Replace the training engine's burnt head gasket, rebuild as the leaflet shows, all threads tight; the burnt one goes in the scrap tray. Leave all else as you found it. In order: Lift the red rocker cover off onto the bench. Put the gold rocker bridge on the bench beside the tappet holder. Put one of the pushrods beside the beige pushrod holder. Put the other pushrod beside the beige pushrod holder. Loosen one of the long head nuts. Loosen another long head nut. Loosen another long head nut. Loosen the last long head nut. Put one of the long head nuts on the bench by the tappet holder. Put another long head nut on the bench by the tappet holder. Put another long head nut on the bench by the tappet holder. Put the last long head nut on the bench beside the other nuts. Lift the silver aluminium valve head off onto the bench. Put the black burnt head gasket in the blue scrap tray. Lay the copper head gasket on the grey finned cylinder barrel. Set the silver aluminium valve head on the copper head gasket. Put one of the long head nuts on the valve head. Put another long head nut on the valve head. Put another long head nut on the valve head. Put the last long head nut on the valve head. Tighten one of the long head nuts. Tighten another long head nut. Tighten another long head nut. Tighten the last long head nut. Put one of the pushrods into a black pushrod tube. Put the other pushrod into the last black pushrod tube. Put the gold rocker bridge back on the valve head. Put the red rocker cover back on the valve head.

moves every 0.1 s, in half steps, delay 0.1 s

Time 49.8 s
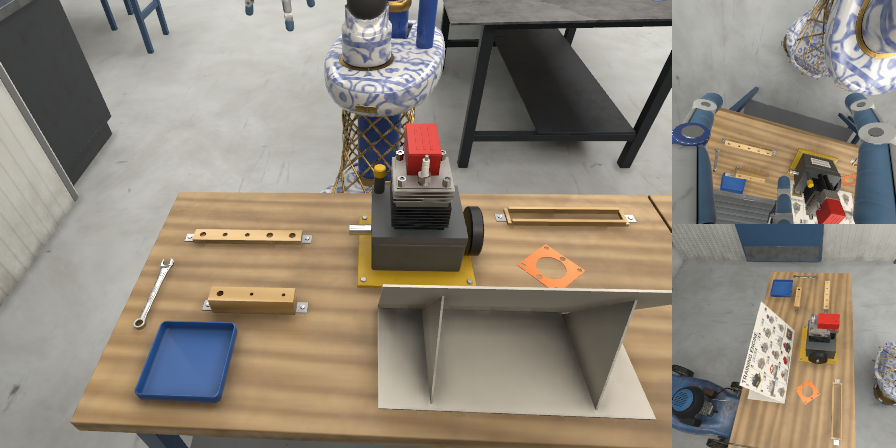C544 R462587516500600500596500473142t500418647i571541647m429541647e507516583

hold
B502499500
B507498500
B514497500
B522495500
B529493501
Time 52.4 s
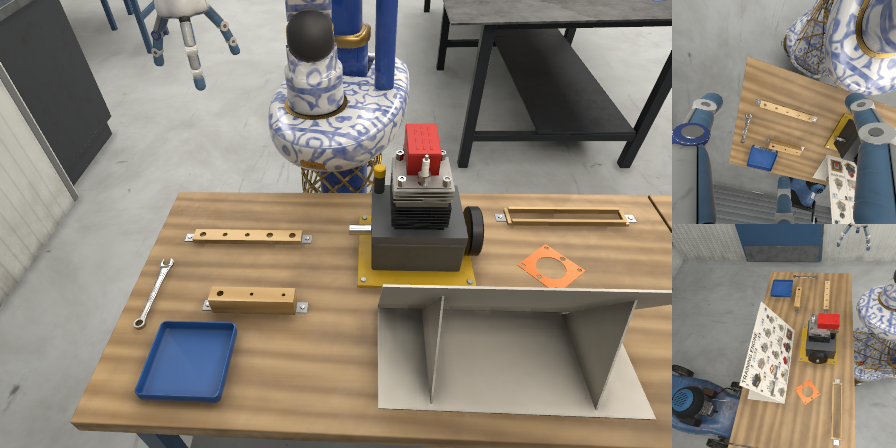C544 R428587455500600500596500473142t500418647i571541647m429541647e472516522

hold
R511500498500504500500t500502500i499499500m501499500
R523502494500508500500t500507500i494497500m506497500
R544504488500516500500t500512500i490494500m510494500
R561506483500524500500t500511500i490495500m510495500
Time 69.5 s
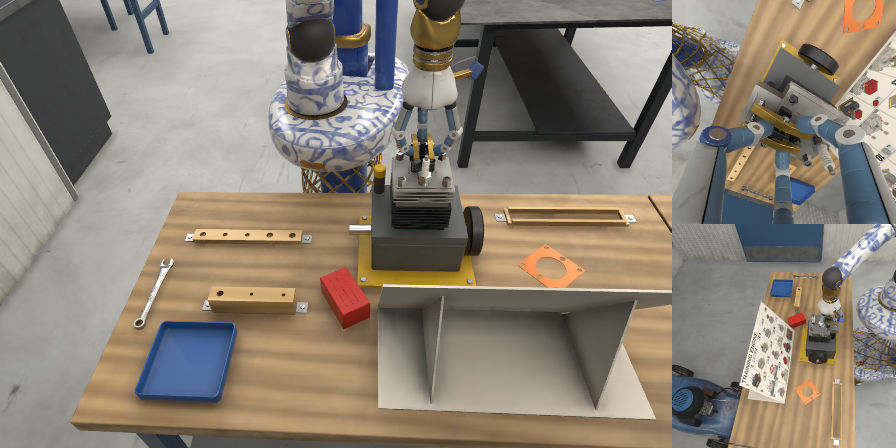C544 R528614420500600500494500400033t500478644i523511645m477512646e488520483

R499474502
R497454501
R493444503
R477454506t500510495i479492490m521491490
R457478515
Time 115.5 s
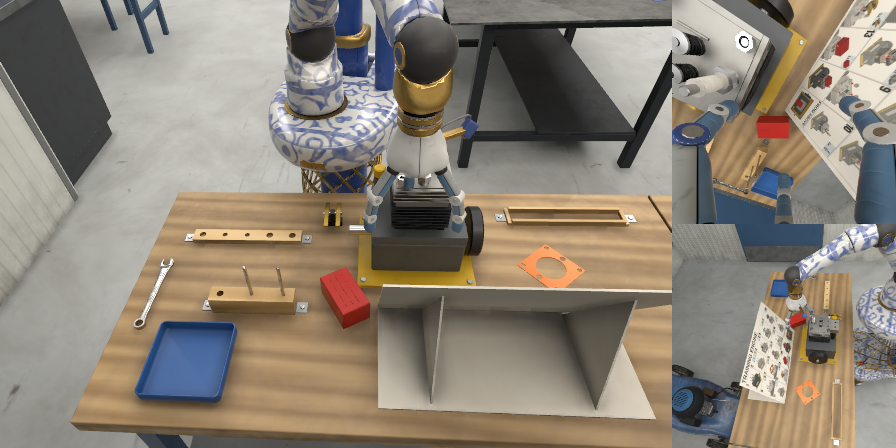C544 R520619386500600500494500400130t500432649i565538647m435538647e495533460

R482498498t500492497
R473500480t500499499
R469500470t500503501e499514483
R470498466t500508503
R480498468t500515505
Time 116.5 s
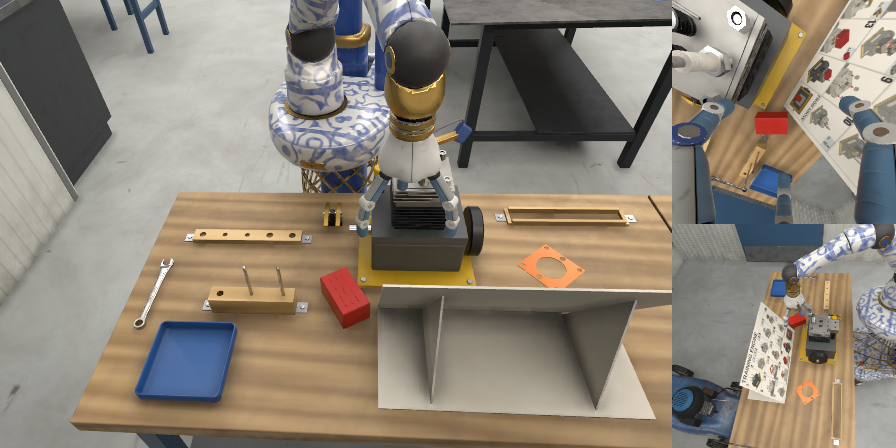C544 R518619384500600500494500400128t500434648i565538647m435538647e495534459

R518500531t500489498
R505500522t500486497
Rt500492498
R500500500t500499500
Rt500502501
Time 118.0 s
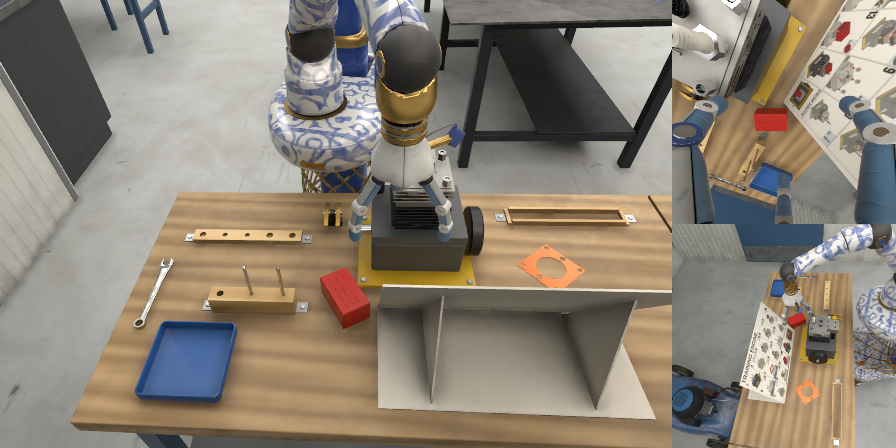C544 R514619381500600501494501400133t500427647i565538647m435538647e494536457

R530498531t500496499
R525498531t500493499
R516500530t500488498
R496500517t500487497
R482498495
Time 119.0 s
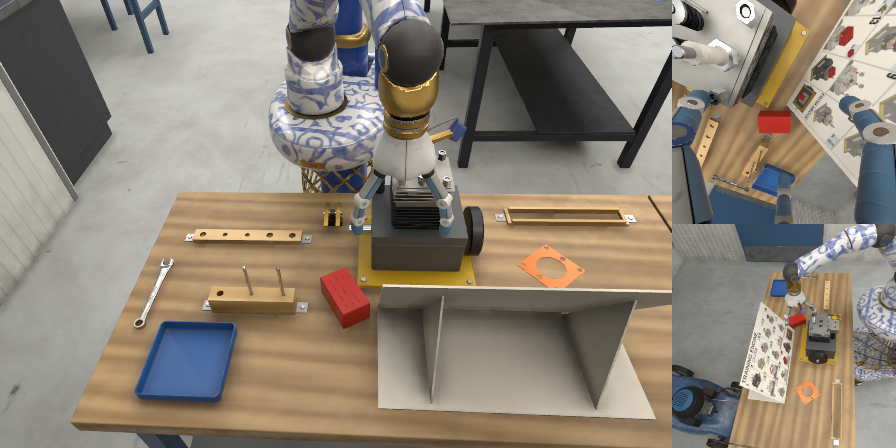C544 R513619382500600500494500400140t500416644i565538647m435538647e494535458

R519502500t500517504
R526498522t500502500
R530498531t500496499
R525500531t500493499
R517502528t500488498
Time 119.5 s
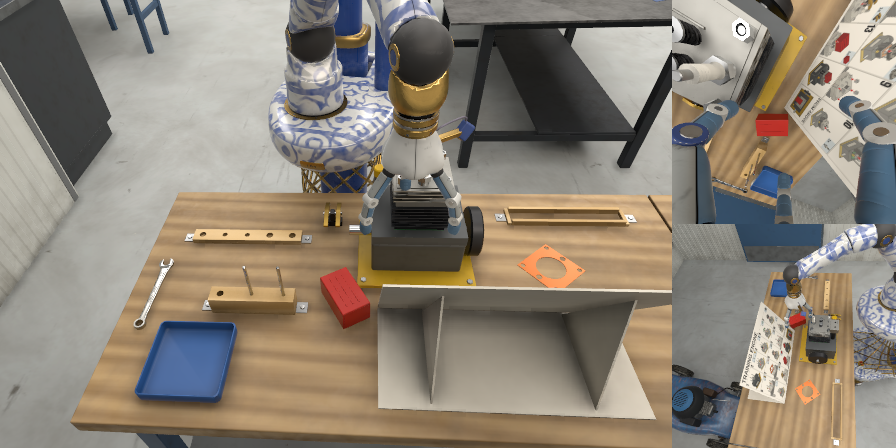C544 R519619385500600500494500400127t500436649i565538647m435538647e495534459

R496500517t500486497
R482498498
R474500478t500499500
R470500469t500503501
R470500466t500508502
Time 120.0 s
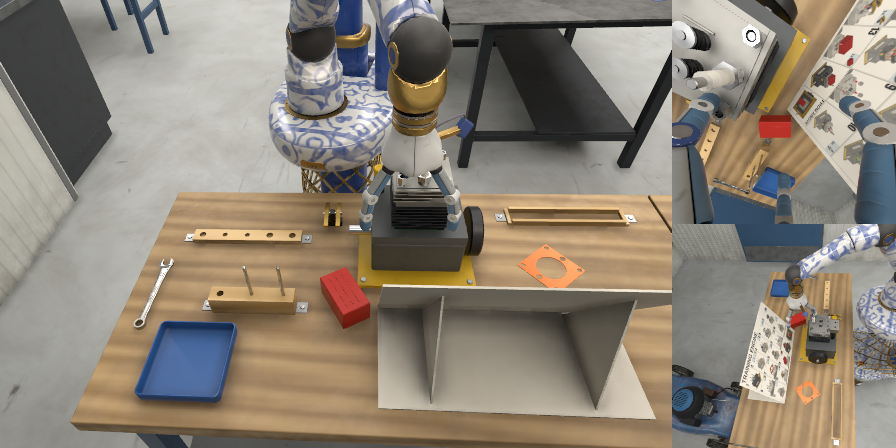C544 R517619386500600501494501400141t500414644i565538647m435538647e495533460

R476498467t500516505
R499500480t500522507
R519502500t500518505
R529500521t500502501
R528498530t500496499
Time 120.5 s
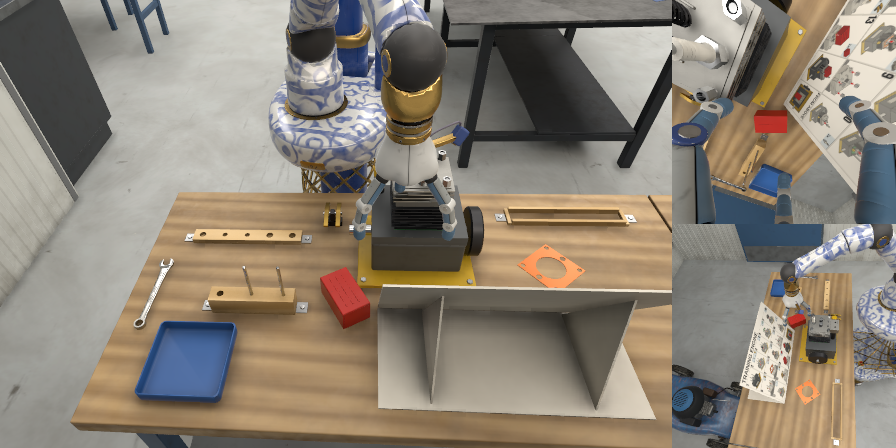C544 R516619382500600500495500400130t500431648i565538647m435538647e494535457

R525498531t500494499
R516500530t500489497
R505498518t500490497
R501500506t500497499
Rt500501500
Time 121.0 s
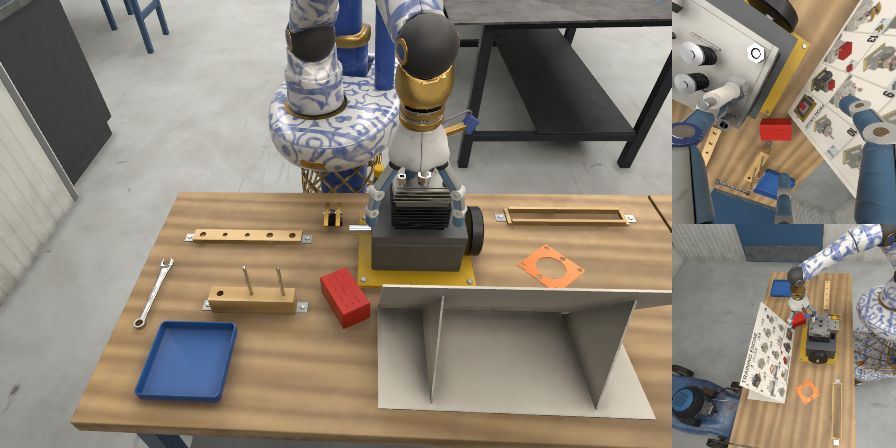C544 R520619388500600500494500400136t500423646i565538647m435538647e496532462

Rt500502501
R500498500
R500488500
R500474500
R500454500
R500440500
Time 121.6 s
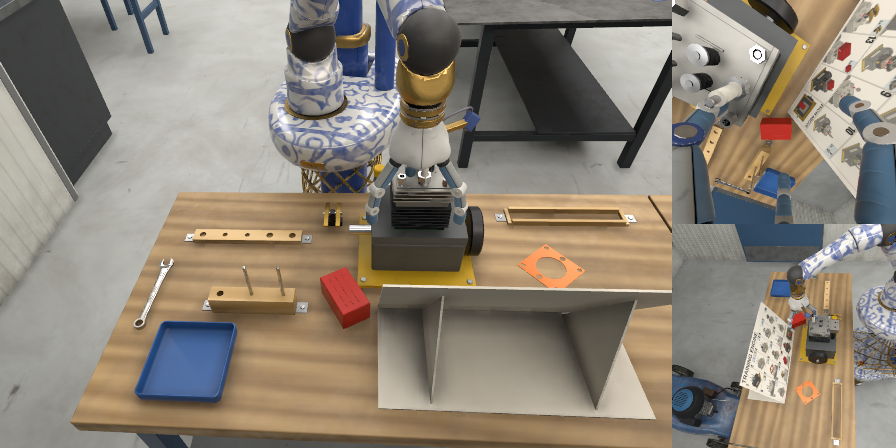C544 R520617388500600500494500400135t500424647i565538647m435538647e495532462

R504444501
R512456500
R525468498
R535476497
R540492497
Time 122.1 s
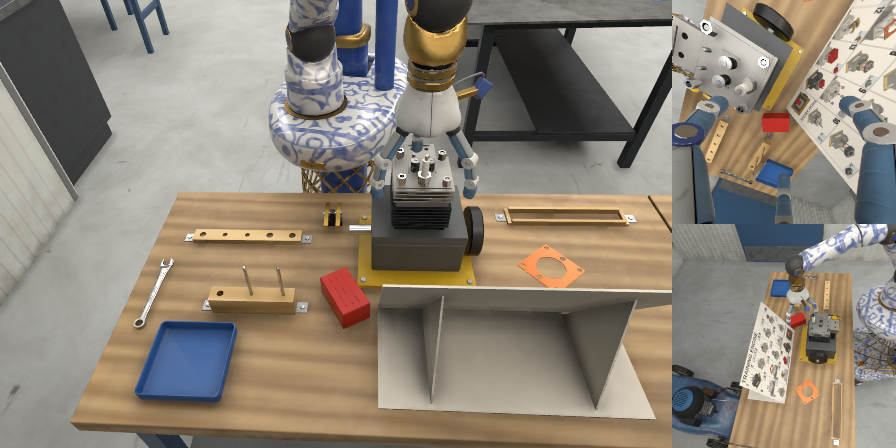C544 R523604388500600500494500400135t500424647i565538647m435538647e496531464

R540506497
R544530498
R549552499
R544560498
R533556498
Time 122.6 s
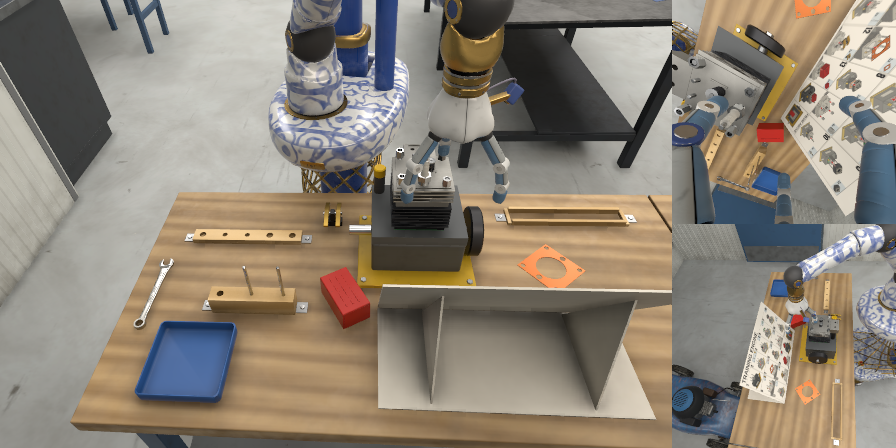C544 R534609387499600500494500400135t500424647i565538647m435538647e501535460

R517544499
R507532500
hold
R500504500
hold
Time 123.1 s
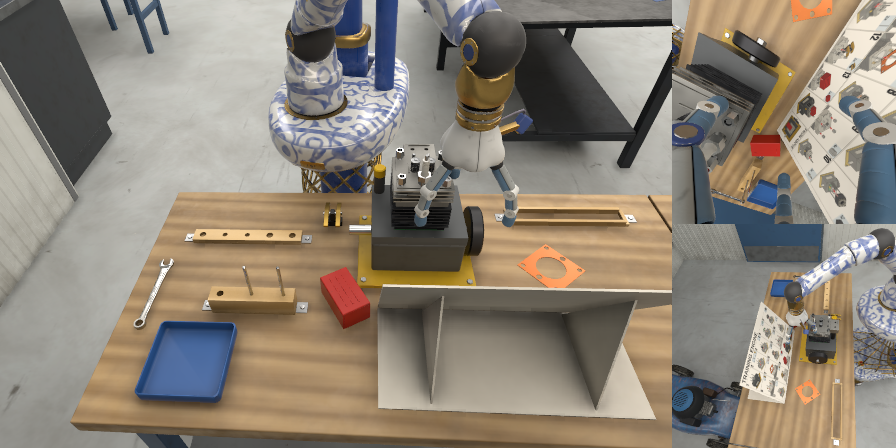C544 R539619387499600500494500400135t500424647i565538647m435538647e504538458

hold
R490500493
R480500487
R472500477
R468500469
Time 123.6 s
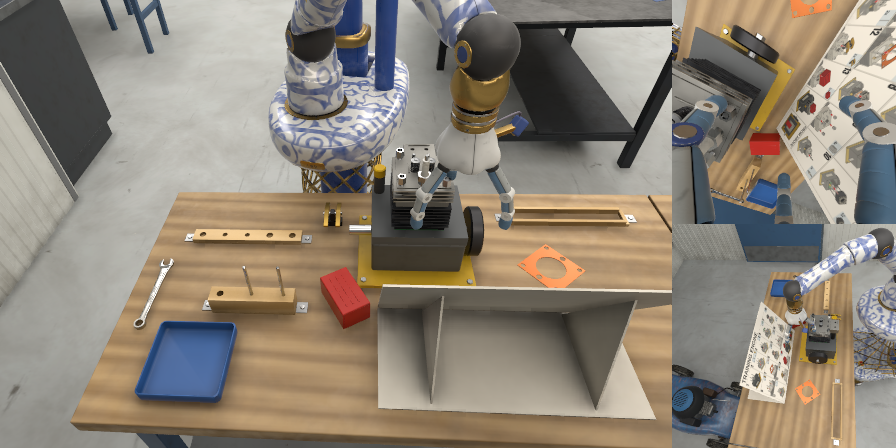C544 R537619385500600500494500400137t500421646i565538647m435538647e503538457

R470498466t500506502
R476498467t500514504
R499502480t500520506
R518504502498500499500t500514504
R528498523t500501501
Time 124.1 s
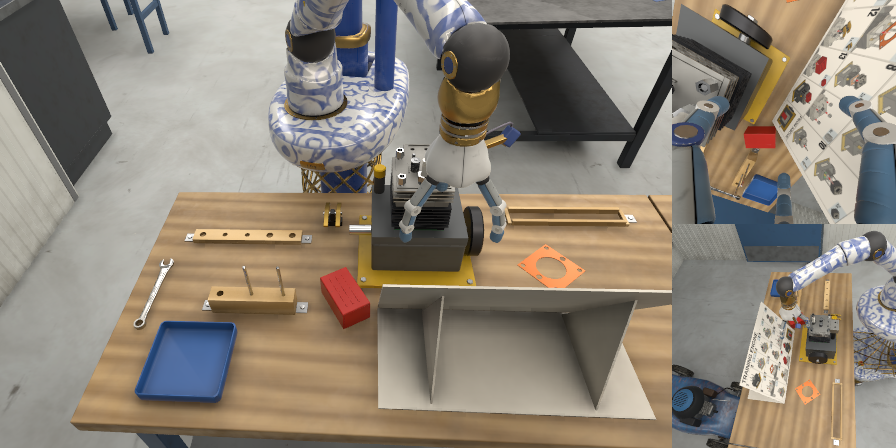C544 R534619380500600500494500400132t500429647i565538647m435538647e502541454

R530498531t500496499
R525500531
R516500530t500488497
R498500518t500484497
R481498500t500486497
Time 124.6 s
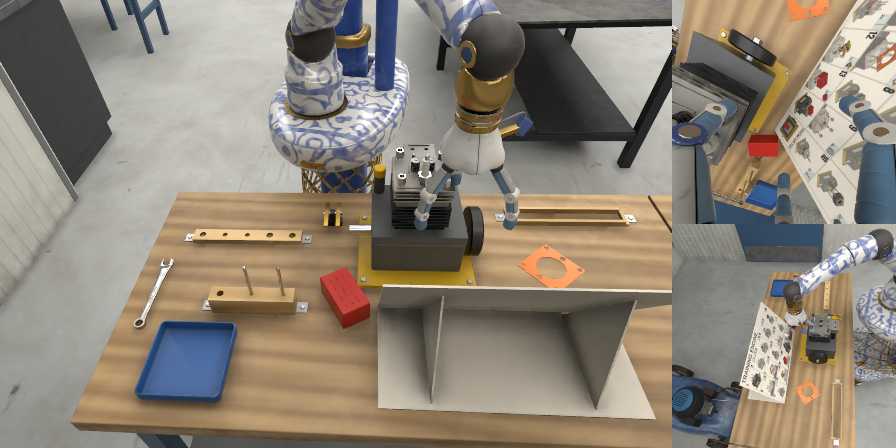C544 R538619386500600500494500400135t500425647i565538647m435538647e504538458

R471498479t500498499
R470500469t500503501
R471500467t500508502
R480500468t500515505
R500502481t500519506
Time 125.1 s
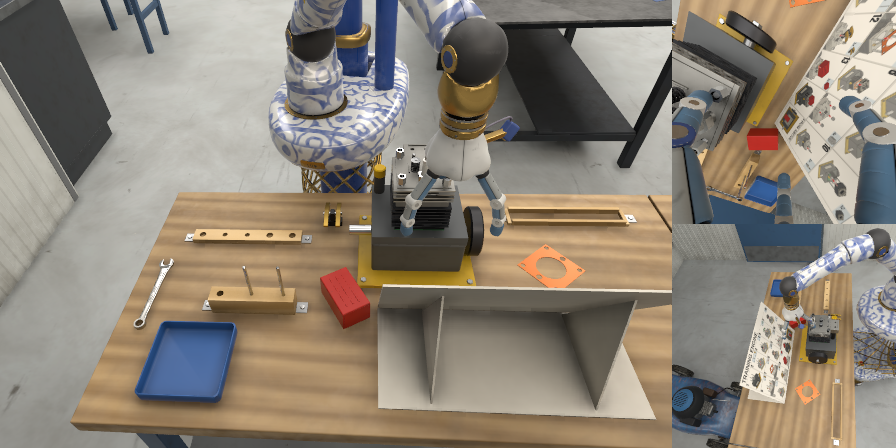C544 R532619381500600500494500400142t500413642i565538647m435538647e502540455

R521502502t500513503
R528498523t500501500
R530498531t500496499
R524500533
R515500532t500488498
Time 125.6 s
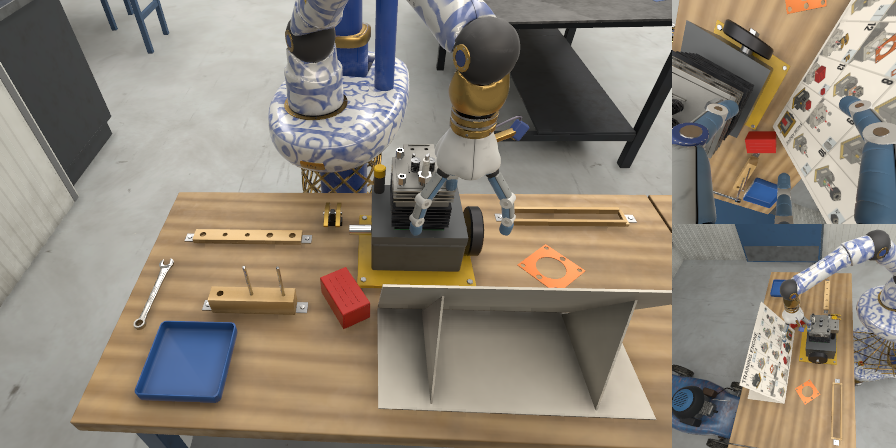C544 R537619383500600500494500400127t500436649i565538647m435538647e503540456

R498500518t500484497
R482498495t500489497
R472500477t500499500
R469500470t500503501
R471500467t500509503
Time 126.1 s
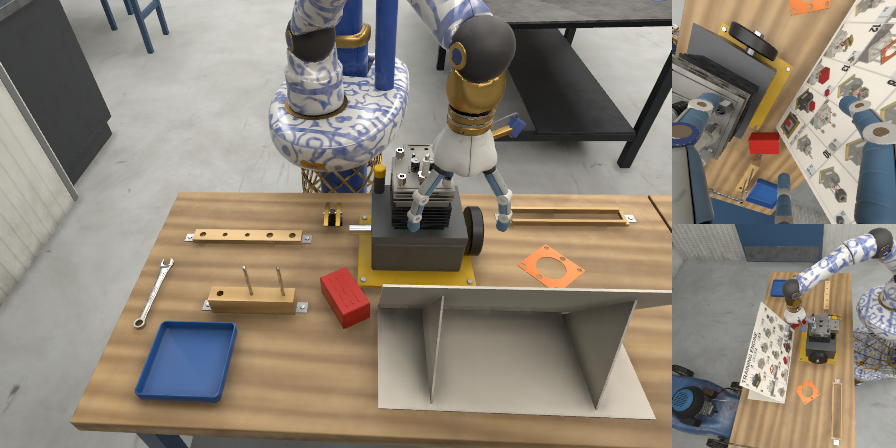C544 R536619384500600500494500400141t500414643i565538647m435538647e503538457

R480500468t500515505
R502502482t500520506
R519500503
R526498522t500501500
R528498530t500496499
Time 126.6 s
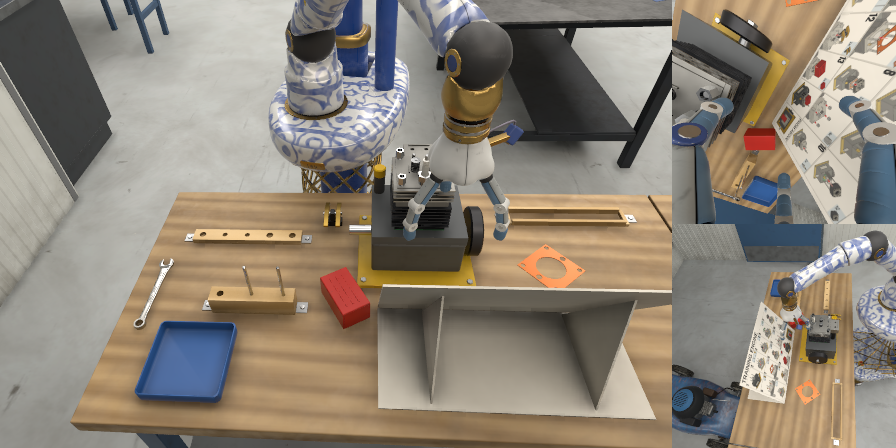C544 R534619381500600500494500400131t500430648i565538647m435538647e502541454

R525500531t500493499
R518500531t500488498
R498500518t500484497
R481498497t500489497
R474500478t500499499
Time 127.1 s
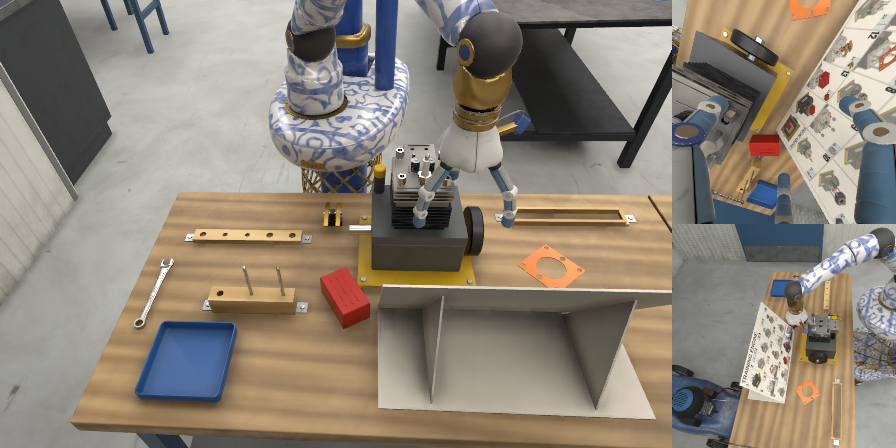C544 R538619386500600500494500400136t500422647i565538647m435538647e503538458

R472500470t500503500
R471500467t500509502
R478500469t500515505
R499500480t500521507
R519500500t500515504
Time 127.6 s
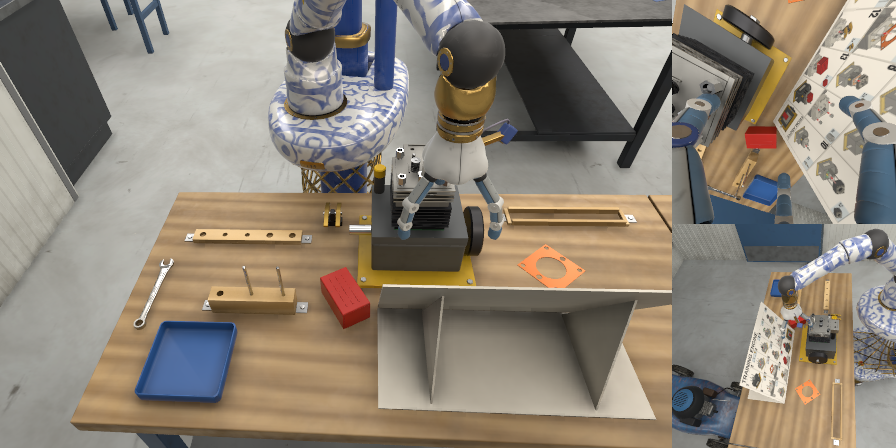C544 R532619380500600500495500400134t500425647i565538647m435538647e502541454

R526498522t500501500
R530500531t500496499
R525500531t500493499
R518502531t500488498
R506500523t500485497
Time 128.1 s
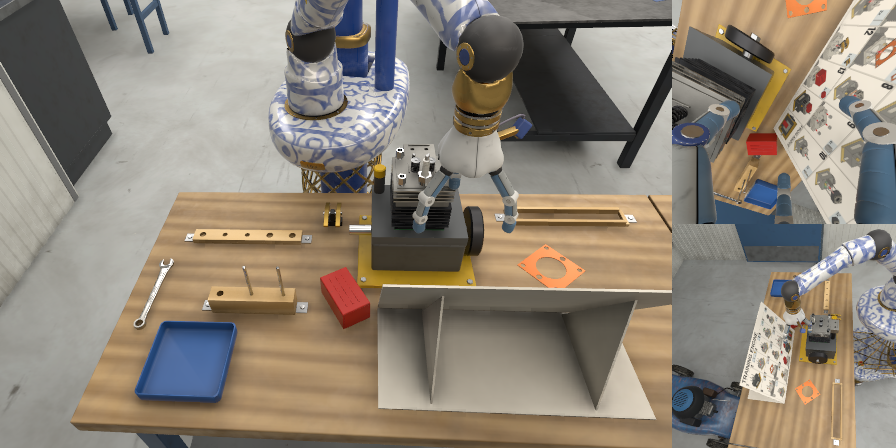C544 R539619385500600500494500400129t500434649i565538647m435538647e503539456

Rt500490497
Rt500499500
Rt500503501
Rt500504501
R492500495
R482498488
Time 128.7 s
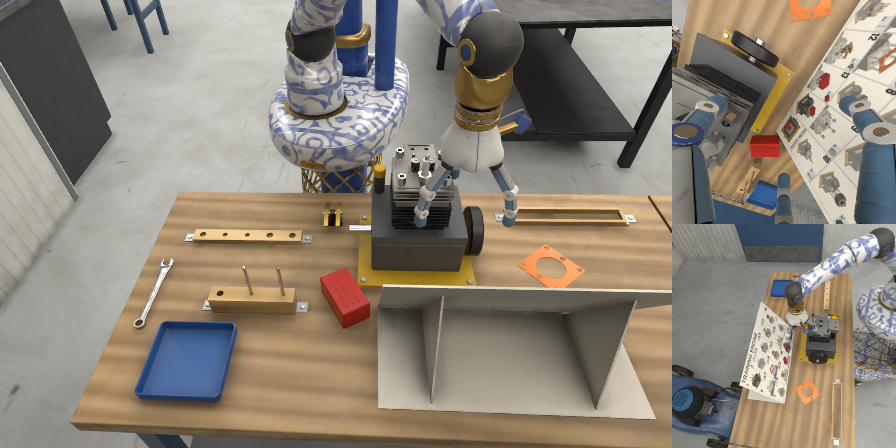C544 R539619387500600500494500400135t500424647i565538647m435538647e504538458

R474498478
R469498470
R468498465t500506502
R474498466t500513504
R497500479t500521507
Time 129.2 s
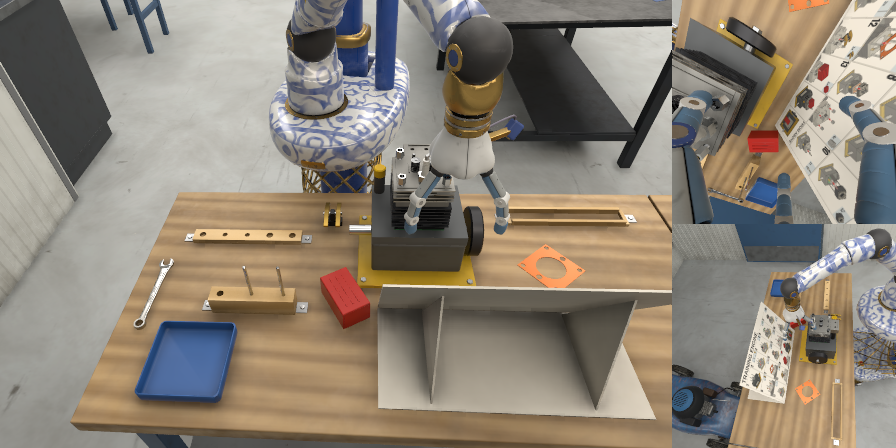C544 R534619383500600500494500400142t500409641i565538647m435538647e502540455

R520502499t500519505
R529500521t500503501
R530498531t500496499
R525500531
R516500530t500488497
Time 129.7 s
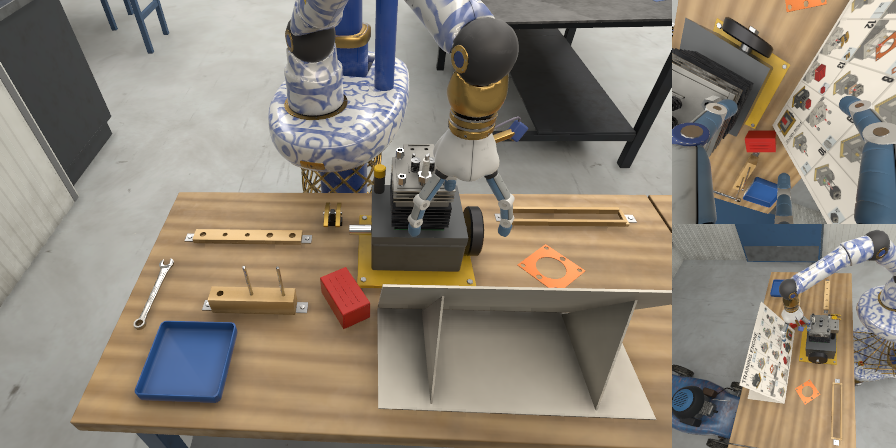C544 R537619382500600500494500400128t500435649i565538647m435538647e503540455

R496500517t500486497
R482498495
R474500478t500499500
R469500470t500503501
R470498466t500508502
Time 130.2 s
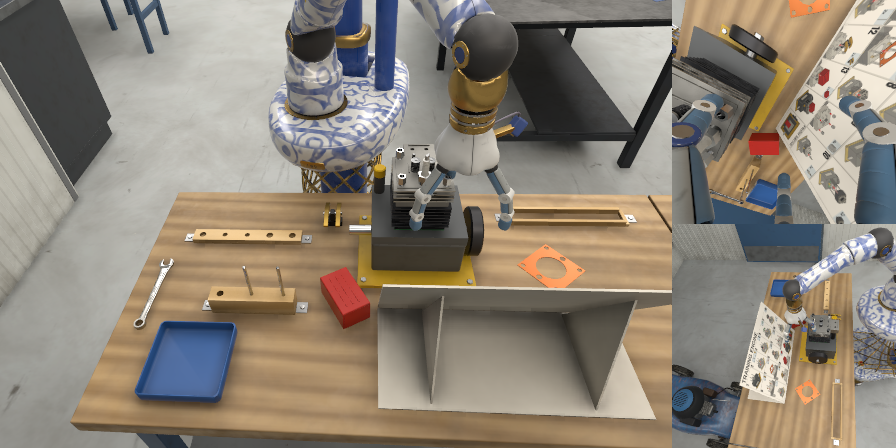C544 R537619385500600500494500400139t500417645i565538647m435538647e503539457

R478500469t500515505
R499502480t500521507
R520502499t500519505
R527498520t500503501
R530498531t500496499
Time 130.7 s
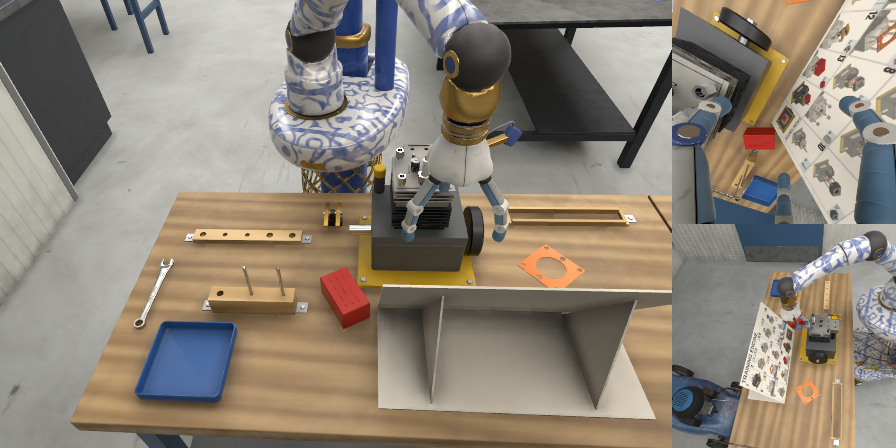C544 R534619380500600500494500400131t500429648i565538647m435538647e502541454

R525498531
R516500530t500488497
R496500517t500487497
R481498497t500493498
R474500478t500499500
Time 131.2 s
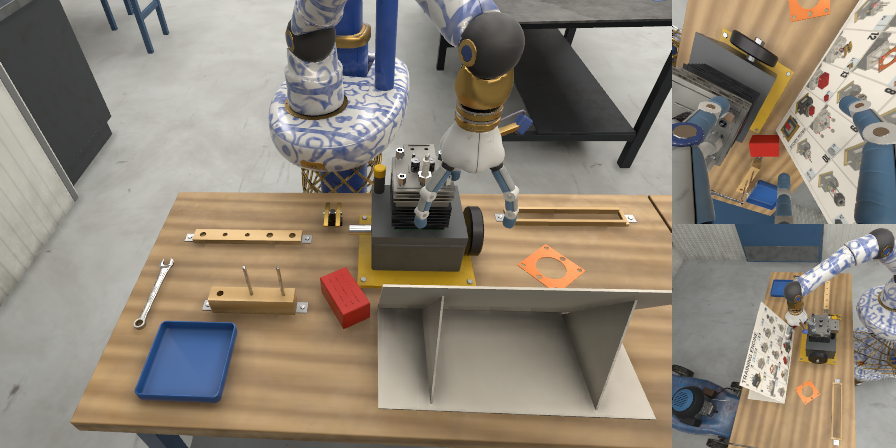C544 R538619386500600500494500400136t500423646i565538647m435538647e503538458

R469500470t500503501
R470498466t500508502
R476500467t500515505
R499502480t500521507
R521502502t500510503
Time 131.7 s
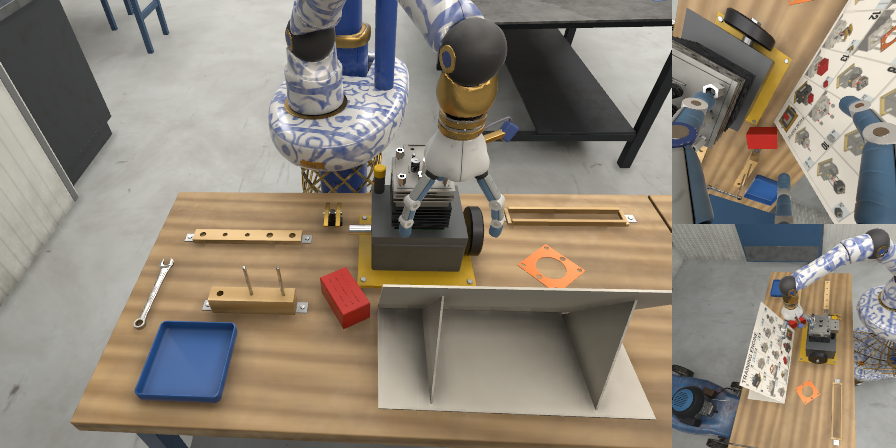C544 R532619380500600500494500400138t500419645i565538647m435538647e501541454

R528498523t500500499
R528498530t500496499
R525498531
R516500530t500489498
R504500519t500490498
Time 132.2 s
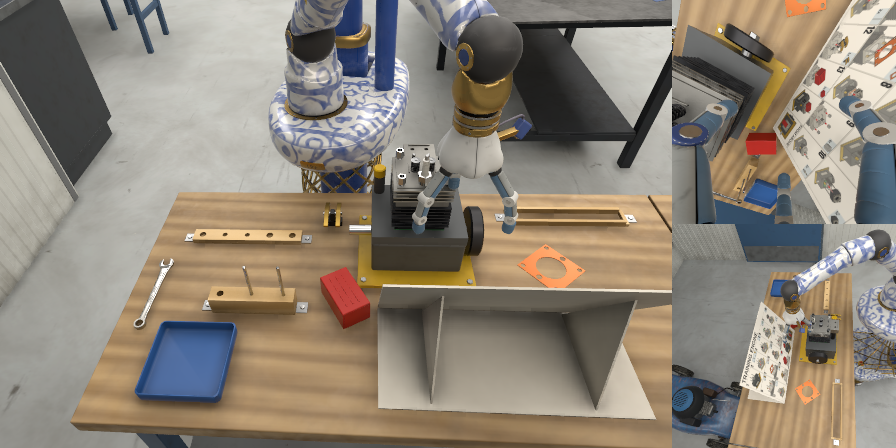C544 R538619384500600500494500400130t500431648i565538647m435538647e504539456

Rt500497499
Rt500501500
hold
R500498500
R500488500
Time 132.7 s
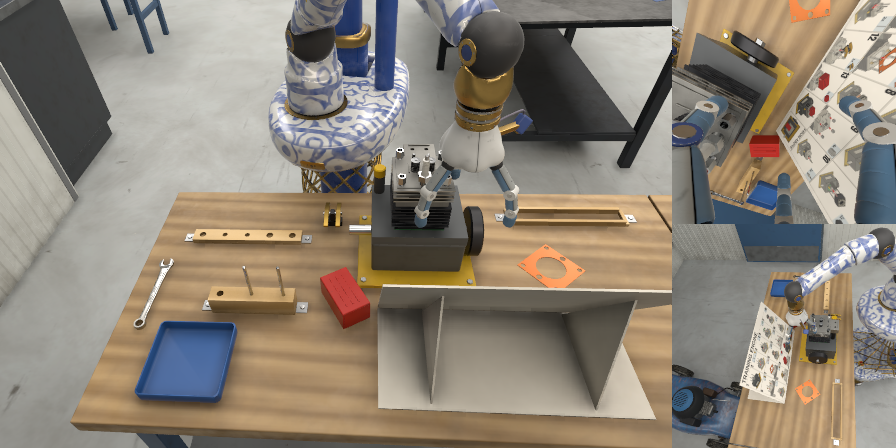C544 R539619387500600500494500400135t500424646i565538647m435538647e504538458

R501478503
R500464512
R502460525
R503472550502500501500
R504492570
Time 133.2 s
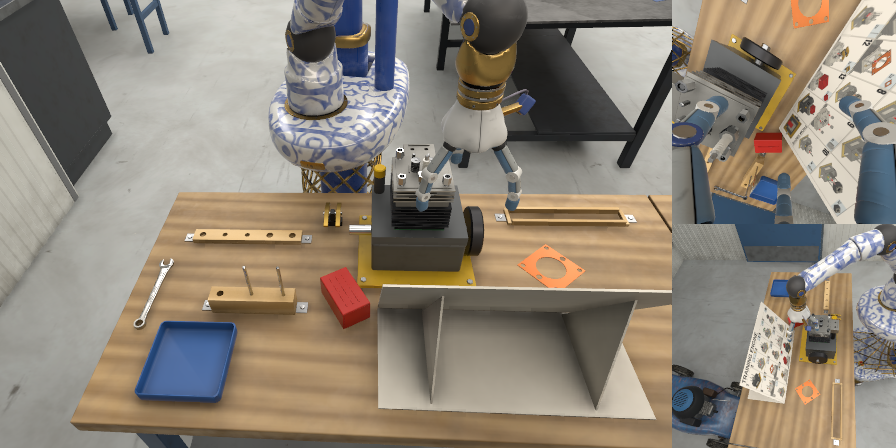C544 R539612392500600500494500400135t500424646i565538647m435538647e502533463

R504502574
R503508562
R503518540
R503528521
R500530507
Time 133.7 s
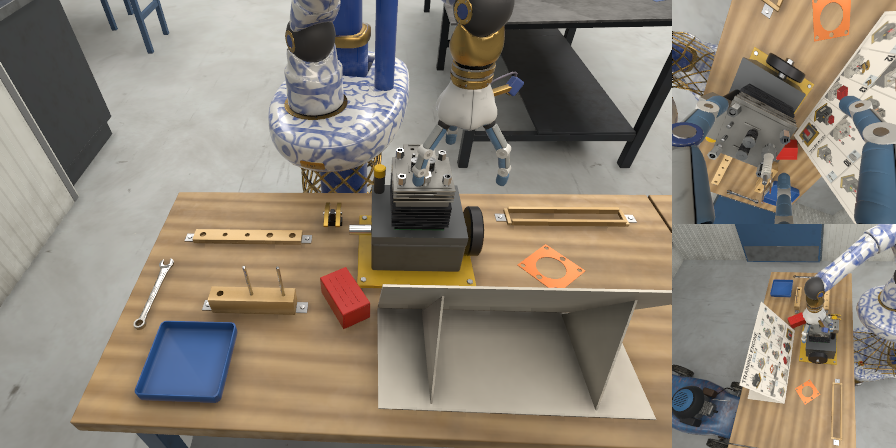C544 R540614405500600500494500400135t500424646i565538647m435538647e500527472

R499526502
R499516502
hold
hold
hold
R490498493e504500501
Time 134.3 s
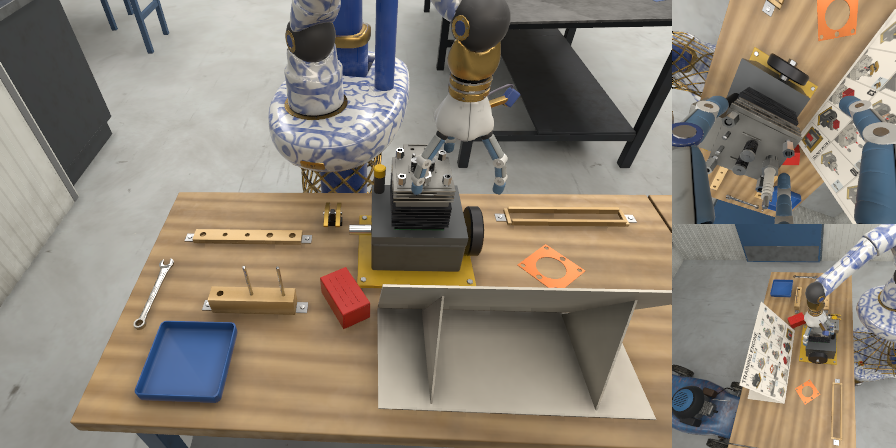C544 R540619406500600501494501400135t500424646i565538647m435538647e501528471

R483498486
R475500476
R469500468
R468498465t500506502
R478498469t500514505
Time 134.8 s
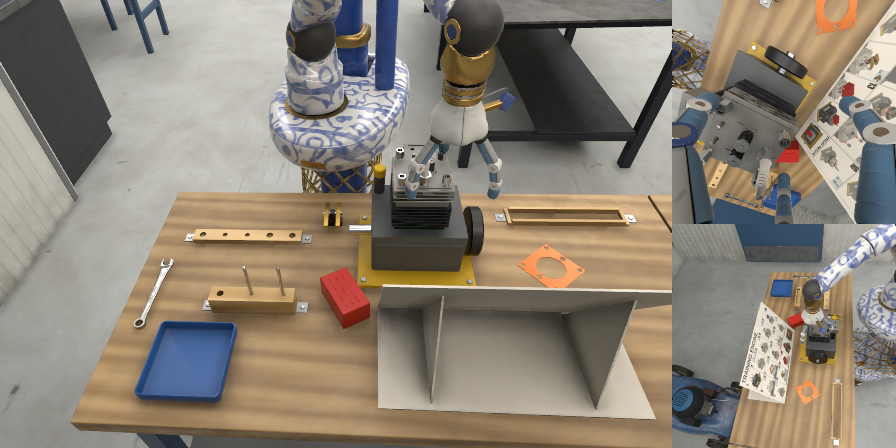C544 R537619403500600501494501400142t500413643i565538647m435538647e500529469

R500506486t500516505
R518504505t500509503
R528498523t500501500
R531498530t500497499
R525500531t500494498
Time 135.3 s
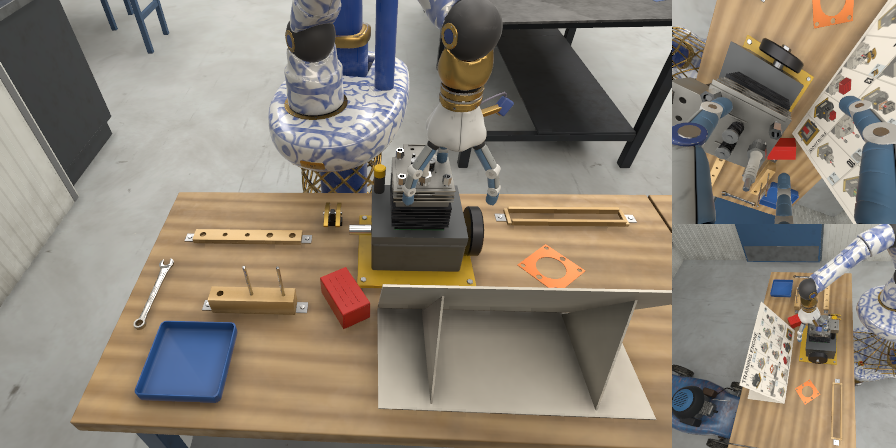C544 R537619401500600500494500400129t500433648i565538647m435538647e501529469

R515500529t500488498
R495498516t500487497
R483498496t500492498
R474500478t500500499
R469500470t500503501
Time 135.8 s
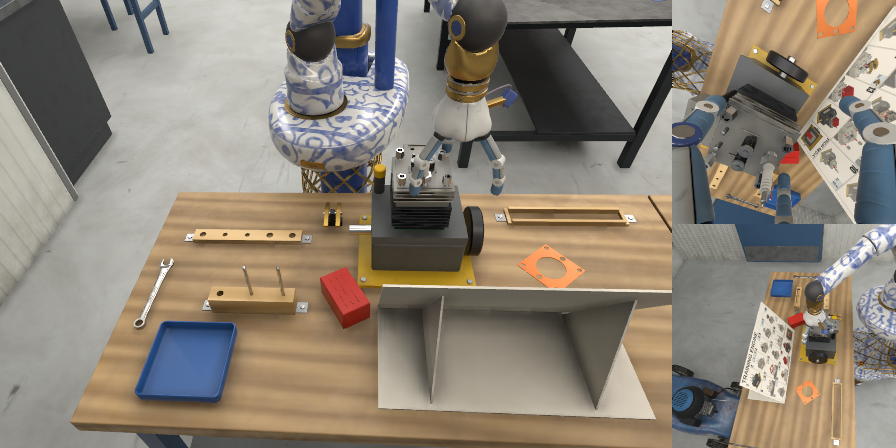C544 R538619405500600500494500400137t500421646i565538647m435538647e501528471

R470500466t500508503
R480498468t500515505
R501502484t500519506
R519504503t500510503
R526498522t500499500
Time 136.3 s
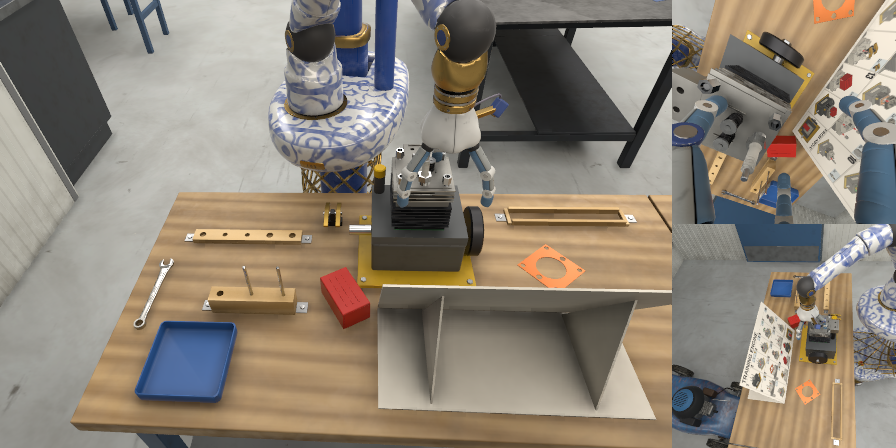C544 R534619398500600501494501400134t500426647i565538647m435538647e500530467

R528498530
R524500533
R516500530t500489497
R499500516t500485496
R482498495t500491497
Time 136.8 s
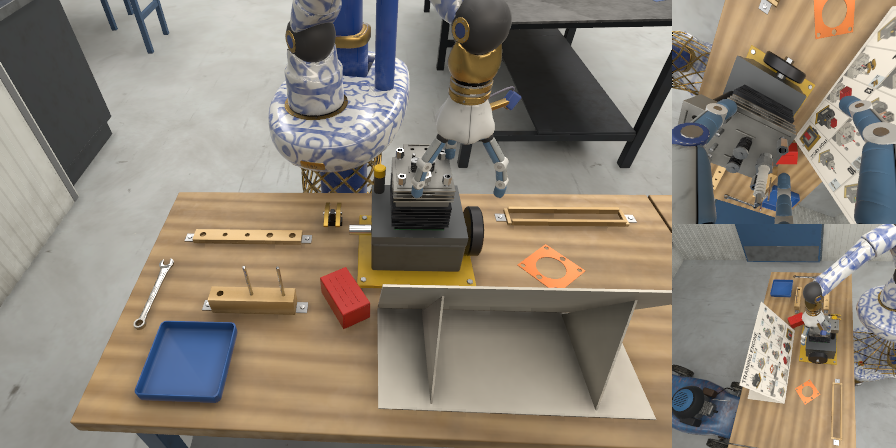C544 R540619405500600500494500400134t500426647i565538647m435538647e501528471

R471500479t500499500
R469500470t500503501
R471500467t500508503
R480498468t500515505
R500502481t500520506
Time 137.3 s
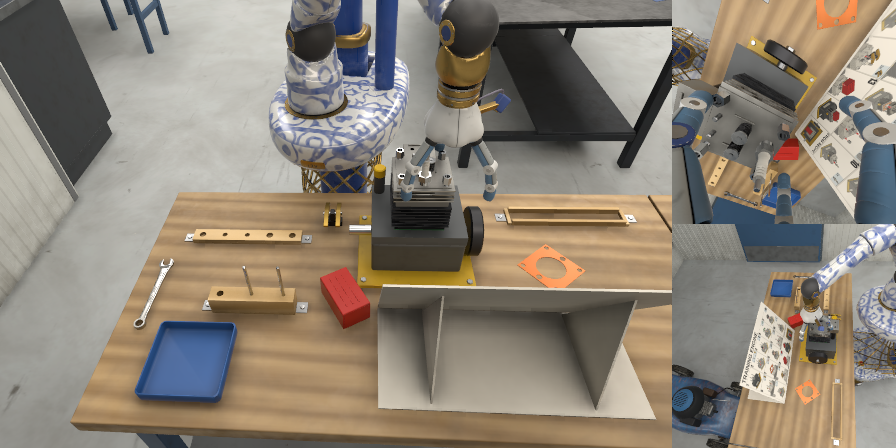C544 R535619401500600501494501400142t500410642i565538647m435538647e500529469

R519504503t500514504
R528498523t500501500
R528498530t500496499
R524500530t500493499
R515500529t500488498
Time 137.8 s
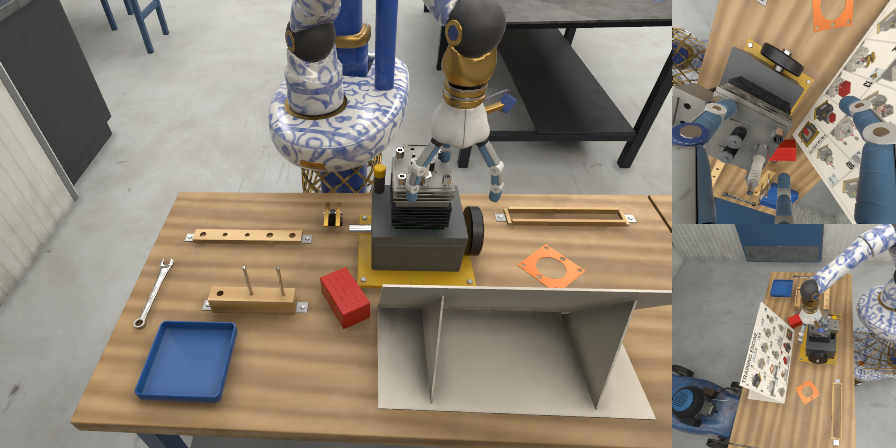C544 R538619402500600500494500400128t500435648i565538647m435538647e501529469

R498500518t500485497
R483498496t500492497
R472500477t500500499
R468500469t500503501
R471500467t500508503
